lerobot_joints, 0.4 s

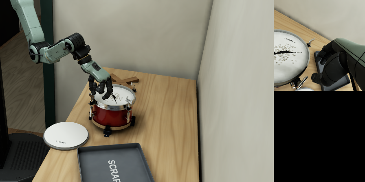R joints 53 31 94 14 -90 -20, 527 -472 1027, 0 0 -100, 88 -47 0, 40, tips 20 27 149, 31 85 150, 8 86 150, -14 49 79. Torso joints 709. Base. Camera 498 -1891 1848, 12 86 -49, 99 -9 9
{"j1.pos": 52.6, "j2.pos": 30.7, "j3.pos": 94.0, "j4.pos": 14.4, "j5.pos": -90.3, "j6.pos": -19.8, "grip.pos": 34, "thumb_x.pos": 19.6, "thumb_y.pos": 26.9, "thumb_z.pos": 148.7, "index_x.pos": 30.7, "index_y.pos": 85.5, "index_z.pos": 149.9, "middle_x.pos": 8.5, "middle_y.pos": 86.0, "middle_z.pos": 149.9, "ring_x.pos": -13.7, "ring_y.pos": 48.5, "ring_z.pos": 79.3, "t1.pos": 708.8, "forward.pos": 0.0, "left.pos": 0.0, "turn_left.pos": 0.0}

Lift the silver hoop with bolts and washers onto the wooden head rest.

{"j1.pos": 49.7, "j2.pos": 34.9, "j3.pos": 86.2, "j4.pos": 12.8, "j5.pos": -86.2, "j6.pos": -18.2, "grip.pos": 35, "thumb_x.pos": 19.4, "thumb_y.pos": 26.8, "thumb_z.pos": 148.3, "index_x.pos": 30.7, "index_y.pos": 85.5, "index_z.pos": 149.9, "middle_x.pos": 8.4, "middle_y.pos": 86.0, "middle_z.pos": 149.8, "ring_x.pos": -13.7, "ring_y.pos": 48.6, "ring_z.pos": 79.4, "t1.pos": 708.8, "forward.pos": 0.1, "left.pos": 0.0, "turn_left.pos": 0.0}
